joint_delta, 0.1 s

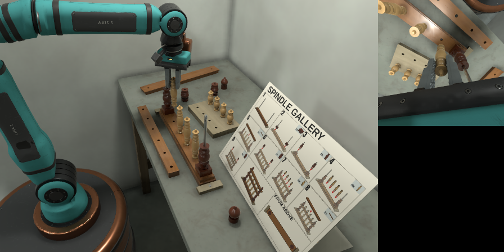R joints -6 -12 108 0 84 -55, 532 47 189, 0 0 -100, -87 49 0, 21. Camera 413 -864 718, 15 78 -61, 98 -19 0

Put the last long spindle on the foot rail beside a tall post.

R503499549500453540479
